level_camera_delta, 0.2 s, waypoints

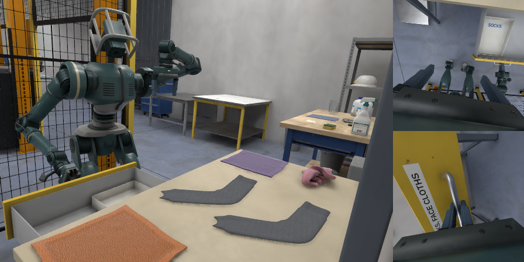R -441 527 926, 69 49 -53, -40 87 29, 12. L -142 117 1182, 0 100 0, -70 0 -71, 110. Base. Camera 568, 2 24 97, 100 -8 0

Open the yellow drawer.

R493503505500499500489 L500500500 B500500500
